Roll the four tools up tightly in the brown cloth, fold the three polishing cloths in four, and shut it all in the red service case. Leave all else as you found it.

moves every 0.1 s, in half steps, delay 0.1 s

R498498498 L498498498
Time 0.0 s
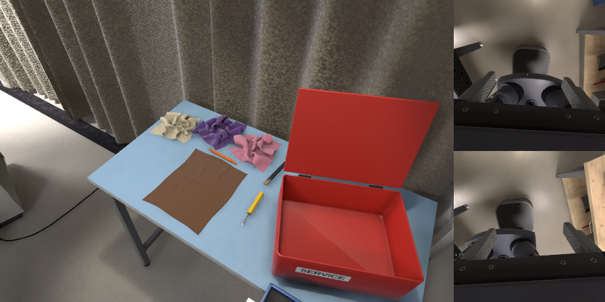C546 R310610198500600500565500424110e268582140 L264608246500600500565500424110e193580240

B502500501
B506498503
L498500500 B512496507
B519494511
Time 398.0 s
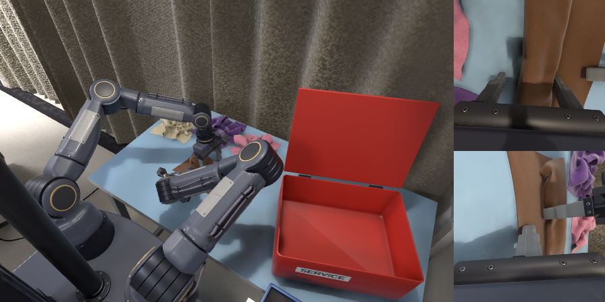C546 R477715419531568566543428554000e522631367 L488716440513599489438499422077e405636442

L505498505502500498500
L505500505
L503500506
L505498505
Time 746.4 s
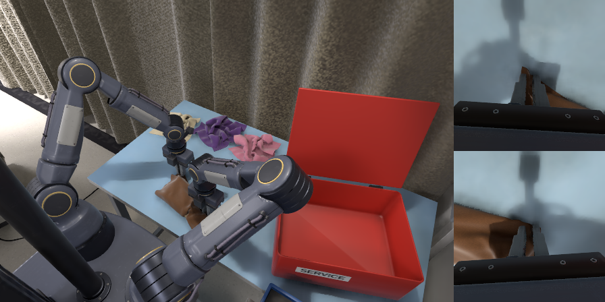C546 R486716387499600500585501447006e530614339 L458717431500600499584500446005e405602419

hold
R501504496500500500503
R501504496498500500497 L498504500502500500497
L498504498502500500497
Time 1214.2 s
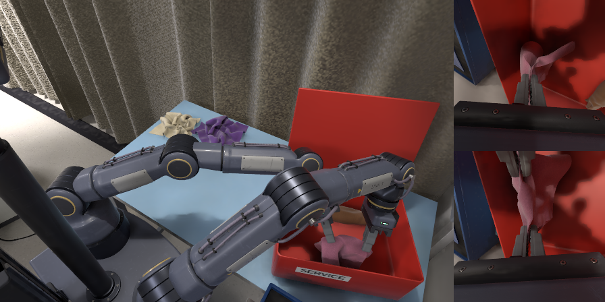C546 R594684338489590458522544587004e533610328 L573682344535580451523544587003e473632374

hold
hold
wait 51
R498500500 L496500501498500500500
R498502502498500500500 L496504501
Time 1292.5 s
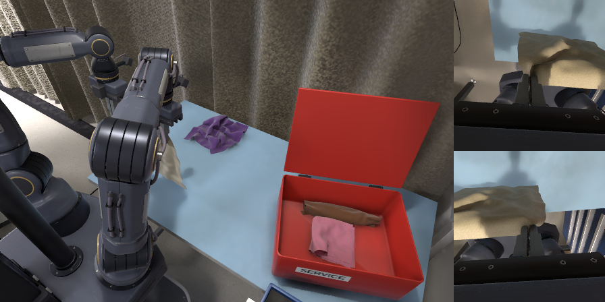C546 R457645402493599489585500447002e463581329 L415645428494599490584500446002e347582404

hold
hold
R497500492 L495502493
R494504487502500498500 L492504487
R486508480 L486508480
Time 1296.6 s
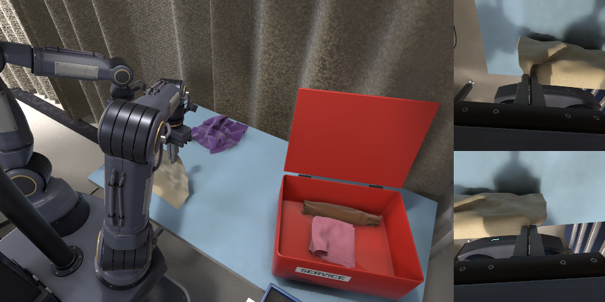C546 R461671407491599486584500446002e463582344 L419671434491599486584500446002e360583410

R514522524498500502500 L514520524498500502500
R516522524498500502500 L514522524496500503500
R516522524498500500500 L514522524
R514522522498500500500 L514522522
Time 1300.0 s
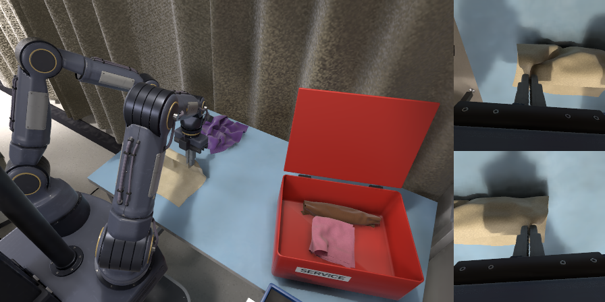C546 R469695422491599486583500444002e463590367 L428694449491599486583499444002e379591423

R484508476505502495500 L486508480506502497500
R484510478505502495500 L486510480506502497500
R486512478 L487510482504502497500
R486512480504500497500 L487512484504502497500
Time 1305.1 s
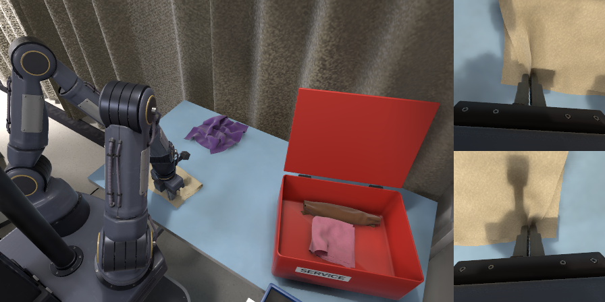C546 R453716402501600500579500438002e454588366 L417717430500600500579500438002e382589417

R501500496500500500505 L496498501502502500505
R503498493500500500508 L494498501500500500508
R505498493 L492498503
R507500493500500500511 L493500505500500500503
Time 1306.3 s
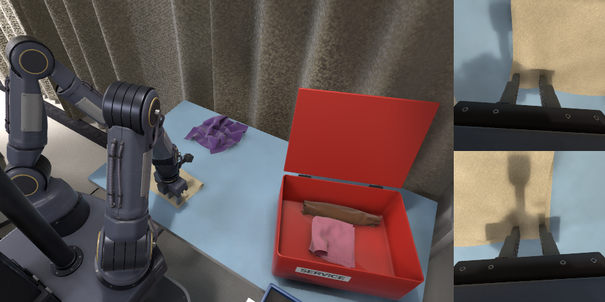C546 R456717399500600500579500438032e456587365 L414716433500600500579500438031e379589418

R503500495
L498500500
hold
hold
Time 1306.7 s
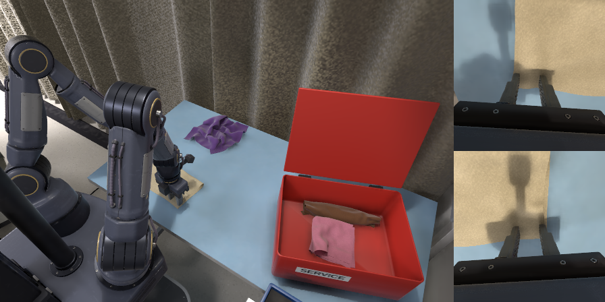C546 R457717399500600500579500438032e456587364 L413716433500600500579500438031e378589419

hold
R500498498 L498498498
R500494498 L498494498
R500488498 L500488498
R500482498502500500505 L502480498502500500505
R504476497 L508476499
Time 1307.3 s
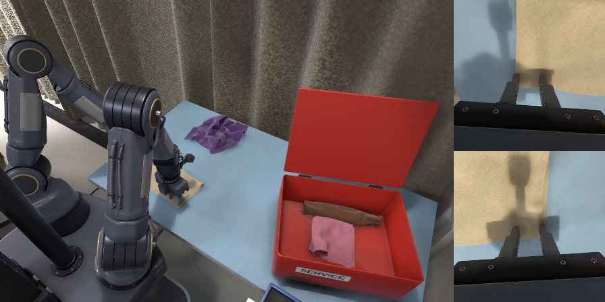C546 R457715399500600500579500438032e456586362 L413715433500600500579500438031e377588417

R507472495500500500510 L516474499500500500510
R513474492 L532476498
R518474489500500500515 L544478498500500500505
R526474483 L557480498
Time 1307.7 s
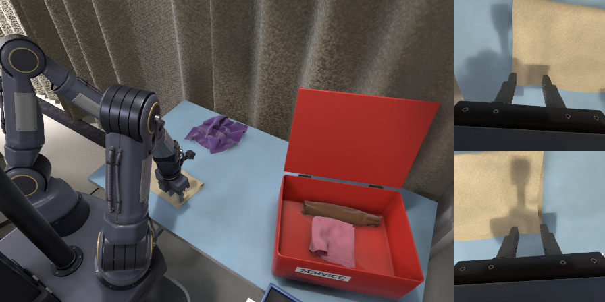C546 R459710398500600500579500438047e458584355 L418710433500600500579500438046e377587416

R527474481500502500505 L562480497500500498505
R529476483 L566478497
R527476483500500500504 L565478499500500500505
R527476483 L565480499
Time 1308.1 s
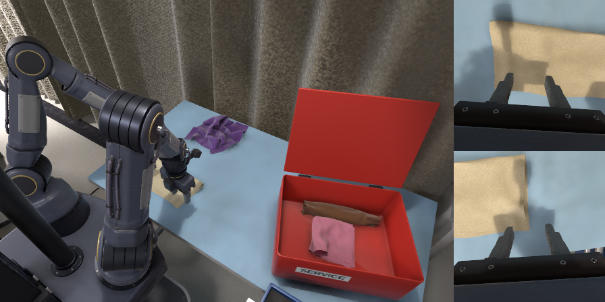C546 R465705394500600500578500438056e461583347 L431706433500600500578500438056e382589415

R527476481 L565482499
R526478483 L559482498
R522480486 L551484499
R514486489 L535488500
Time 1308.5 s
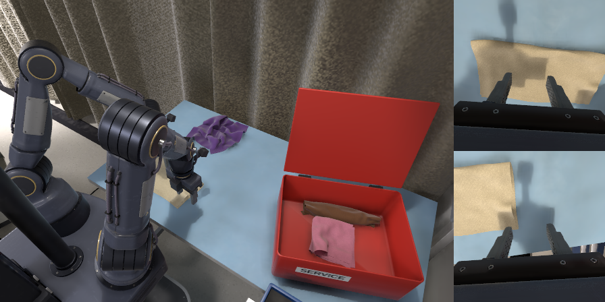C546 R471700391500600501578501438056e464582339 L444702433500600500579500438056e389591415

R509490494 L520492500
L508496499
hold
hold
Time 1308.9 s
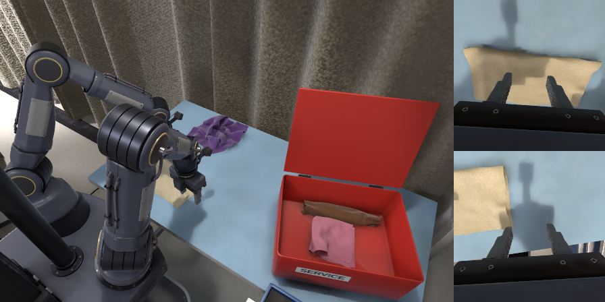C546 R473699390500600500578500438056e464582338 L448701433500600500579500438056e391592415

hold
L500504500
L500510500
L500522502
L502532502
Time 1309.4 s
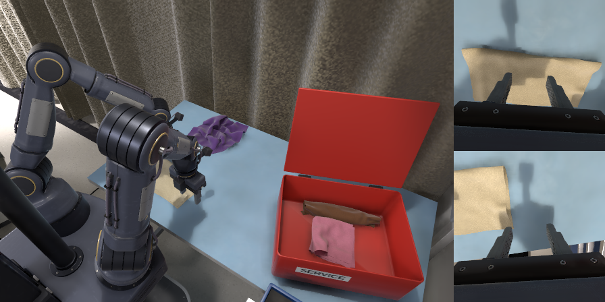C546 R473699390500600500578500438056e464582338 L448702433500600500579500438056e392593415

L502538502500502500500
L502536502
L500532502
L500528500
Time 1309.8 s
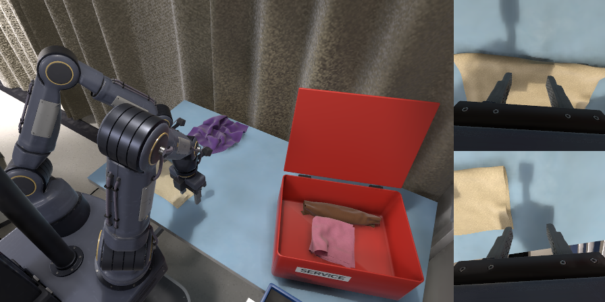C546 R473699390500600500578500438056e464582338 L449710434500600500578500437056e397596417

L500520500
L498516498
L498510498
L498506498
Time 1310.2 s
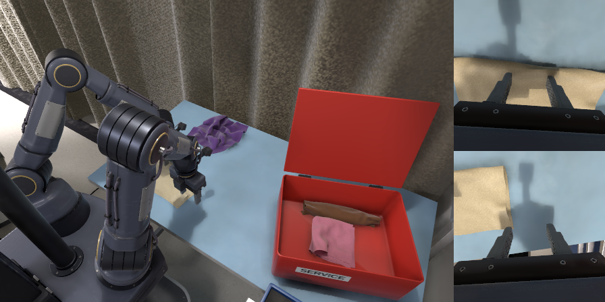C546 R473699390500600500578500438056e464582338 L449715434500600500578500437056e399598418

hold
hold
hold
L500500500
L500502500
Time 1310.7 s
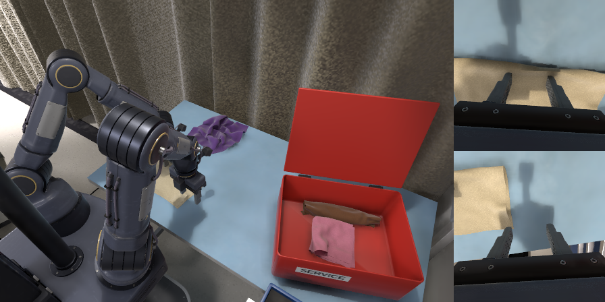C546 R473699390500600500578500438056e464582338 L449715434500600500578500437056e399598418

L498504498
L498506498
L498506498
L498506500
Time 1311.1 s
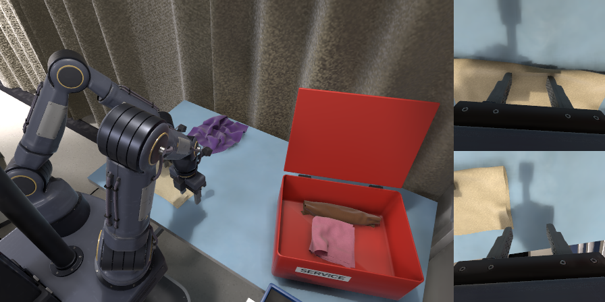C546 R473699390500600500578500438056e464582338 L449716434500600500578500437056e400599418

L498504498
L498506498
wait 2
L498504500
hold
L498504498500500500495
R498498498
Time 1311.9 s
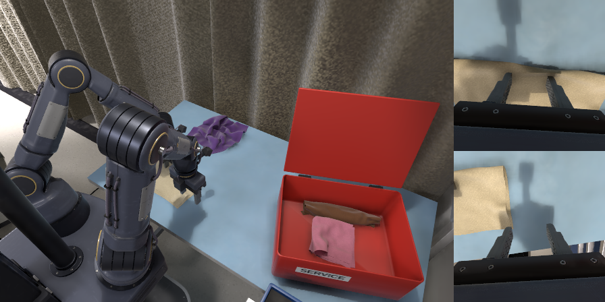C546 R473699390500600500578500438056e464582338 L449717434500600500578500437056e400599418

hold
hold
hold
hold
L498504500500500500495
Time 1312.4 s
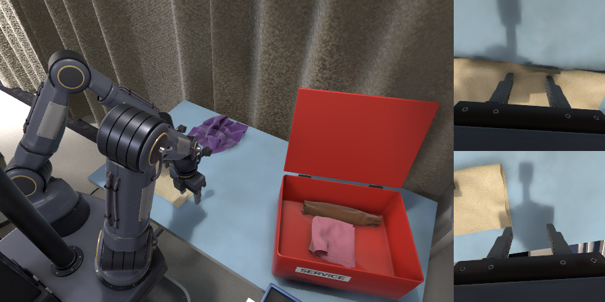C546 R472699390500600500578500438056e464582338 L449717434501600500578500437051e400599418

hold
hold
hold
L498504498500500500495
hold
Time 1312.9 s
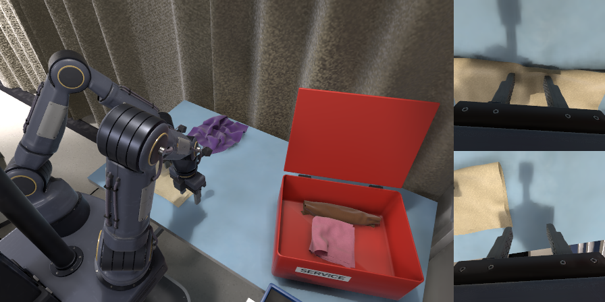C546 R472699390500600500578500438056e464582338 L449717434501600500578500437042e400599418

hold
hold
L498504498500500500495
hold
hold
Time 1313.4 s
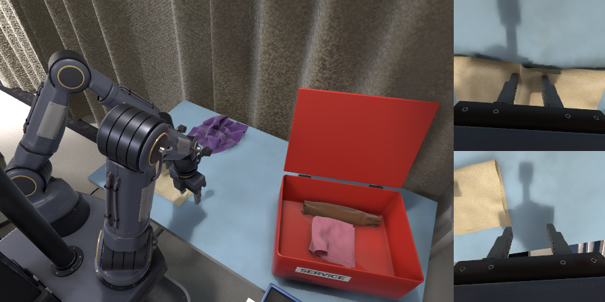C546 R472699390500600500578500438056e464582338 L449717434501600500578500437037e400599418

hold
L498506498500500500495
hold
L498504498
hold
L498504500500500500496
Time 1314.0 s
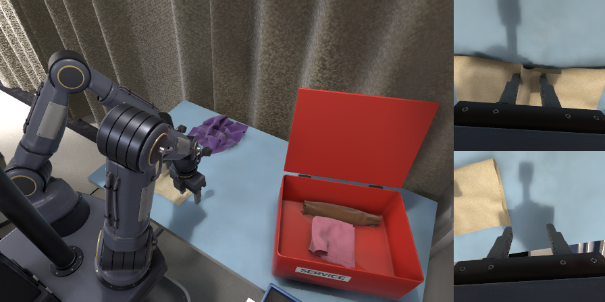C546 R472699390500600500578500438056e464582338 L449717434501600500578500437032e400599418

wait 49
L496506499500500500495
hold
L498504498
hold
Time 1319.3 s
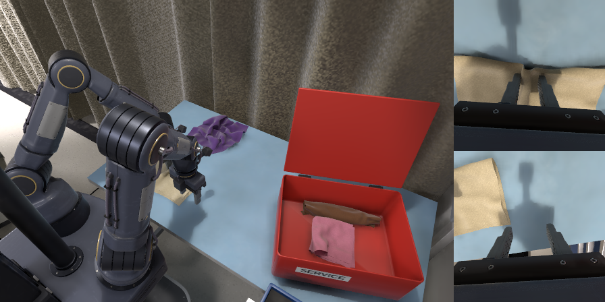C546 R472699390500600500578500438056e464582338 L449717434501600500578500437026e400599418

hold
hold
L496504501500500500495
hold
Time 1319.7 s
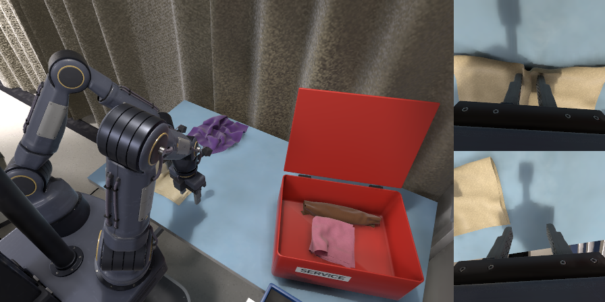C546 R472699390500600500578500438056e464582338 L449717434501600500578500437019e400599418

hold
L498504498
L498504498500500500495
hold
hold
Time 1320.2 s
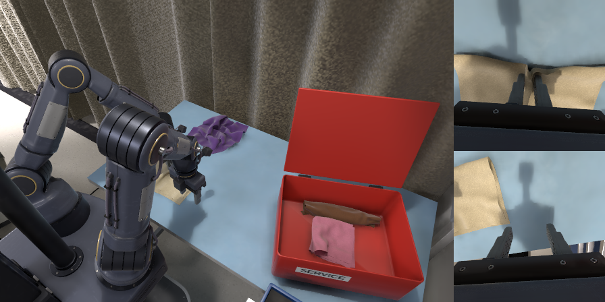C546 R472699390500600500578500438056e464582338 L449717434501600500578500437015e400599418

hold
L498506498500500500495
hold
L498504498
hold
L498504498498500500496
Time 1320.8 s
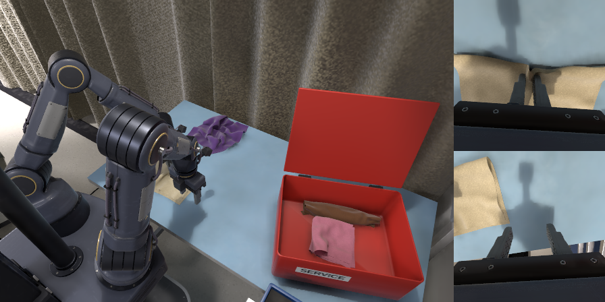C546 R472699390500600500578500438056e464582338 L449717434501600500578500437012e400599418

hold
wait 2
L498504500500500500496
hold
hold
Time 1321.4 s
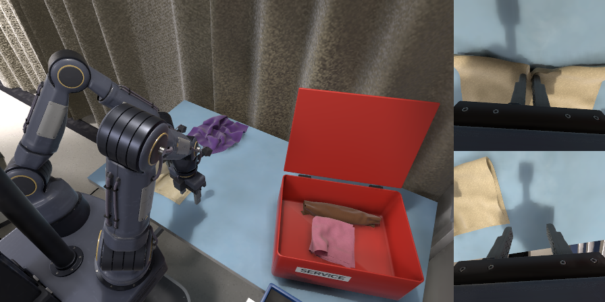C546 R472699390500600500578500438056e464582338 L449717434501600500578499437010e400599419

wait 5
L498504498498498502500
R496498501 L498502498497498505500
R492498503 L498502500492500510500
R489498506 L498500500488500512497
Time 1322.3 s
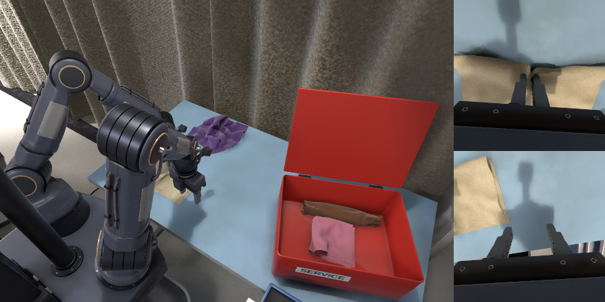C546 R472699390500600500578500438056e464582338 L449717434499600498578500438009e400599419

R483498509 L498496498482500515497
R478498512498502500500 L498496498480500516497
R470498515 L498496498478500516497
R465500520 L500498498477500518500
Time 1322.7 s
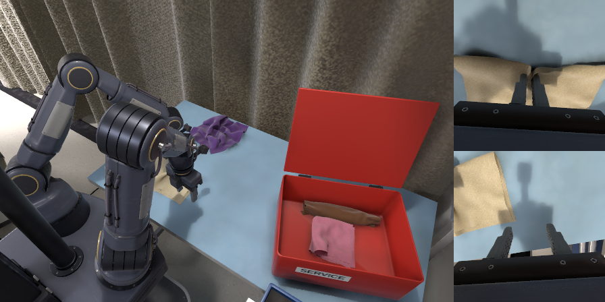C546 R468698393500600500578500437056e462582340 L449716434487598484578500438008e403605425

R461500523 L498498498477500518497
R460500525 L498498498479500518500
R456500526 L498498498480500516497
R456502526 L498498498482500515500
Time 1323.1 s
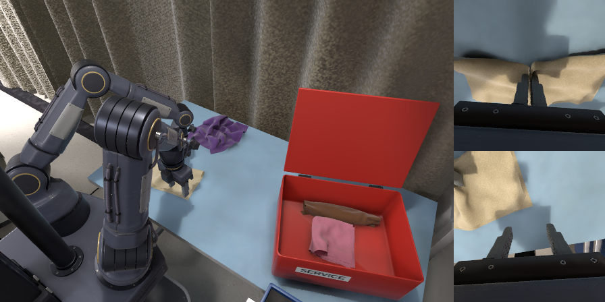C546 R460699398500600499578500437056e459582346 L449715434475592469578501437003e407613430

R452504529 L498500498484500513500
R451506531 L498500498489500508500
R447510534 L498502498493500505500
R443514536
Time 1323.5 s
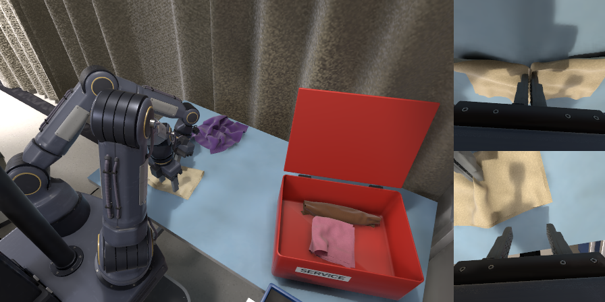C546 R450700405500600499578500437056e454583353 L449715434469587462578500437003e409617432

R445516536
R445514536
R449514533
R458512528
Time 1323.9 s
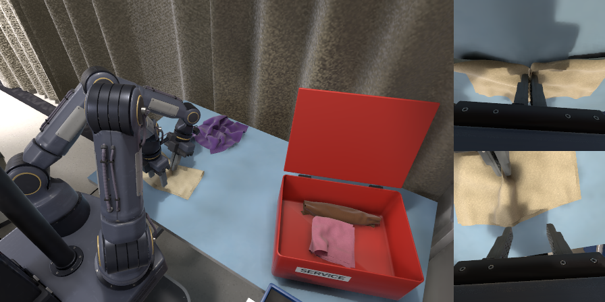C546 R439703412500600499578500437056e448585362 L449715434468586461578500437003e409618433

R469508520
R482504511
R490502504
R496500501
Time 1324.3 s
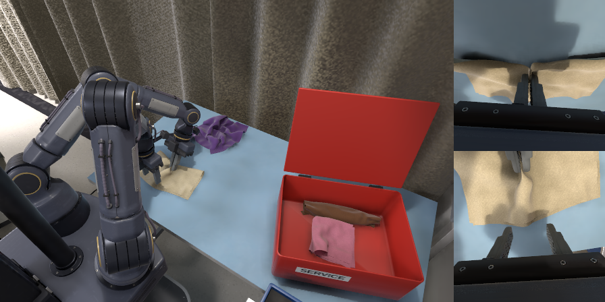C546 R435705415500600499578500437056e445587366 L449715434468586461578500437003e409618433

hold
hold
R502502500502498500500
R504506501502496500500
R508514501500494498500
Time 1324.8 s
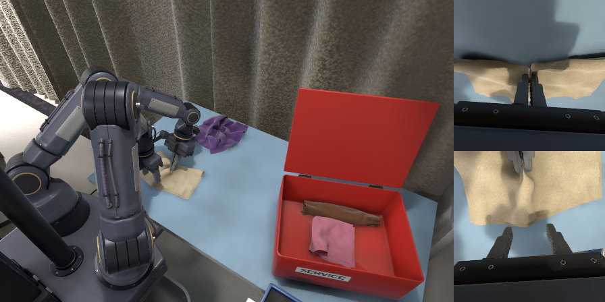C546 R435705416500600500579500438056e445587366 L449715434468586461578500437003e409618433

R511520502500492498500
R513522504500492500500
R511524504500492500500
R509524503
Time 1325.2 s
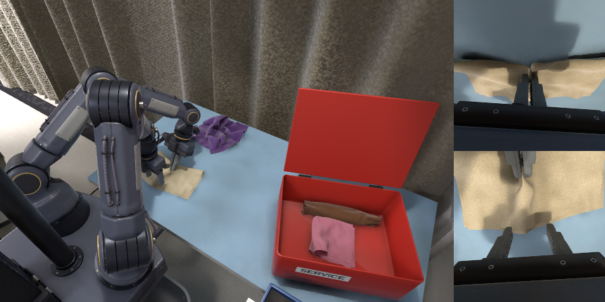C546 R438710417500600500582500443056e446589370 L449715434468586461578500437003e409618433

R504522501502498500500
R502518502
R500514500
R500508500
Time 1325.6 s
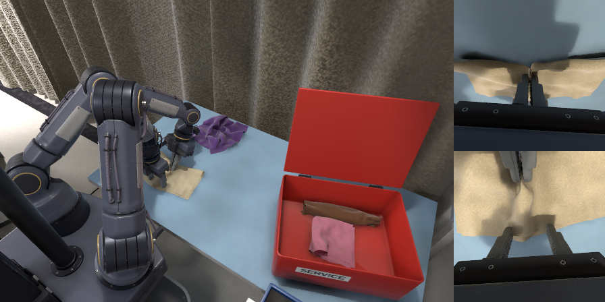C546 R438714417500600500583500444056e446590373 L449715434468586461578500437003e409618433

R500506498
hold
hold
hold
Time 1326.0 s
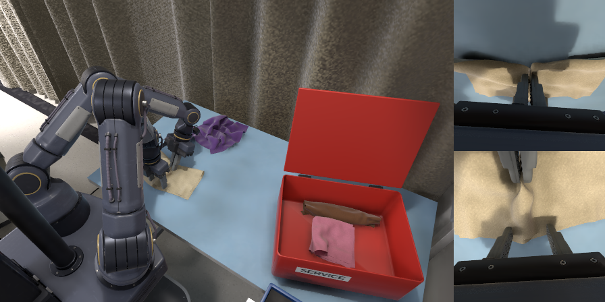C546 R438715417500600500583500444056e446591374 L449715434468586461578500437003e409618433

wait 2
R498502498
R498504498
R500506498
R500504500
R500504500
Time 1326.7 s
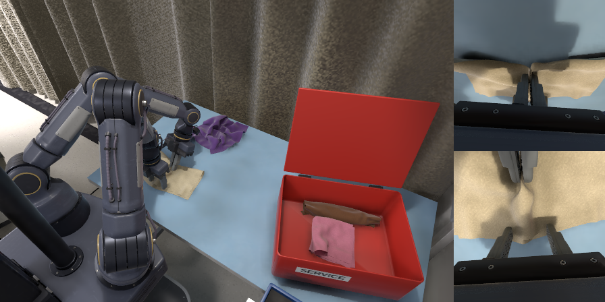C546 R438716417500600500583500444056e446592375 L449715434468586461578500437003e409618433

hold
R500504498
R500504498
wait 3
R500504498500500500496
hold
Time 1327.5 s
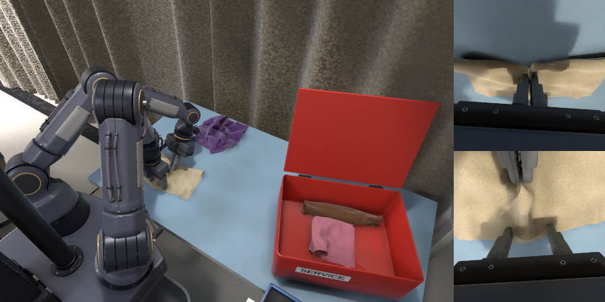C546 R438717417500600501583500444056e446592375 L449715434468587461578500437003e409618433

hold
hold
hold
R500502498
hold
R500504498
hold
hold
hold
hold
hold
hold
hold
hold
R500502498
hold
R500504498
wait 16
R500502498
hold
R500504498
hold
hold
hold
hold
hold
hold
hold
hold
hold
hold
hold
hold
R500502498500500500495
hold
R500504498
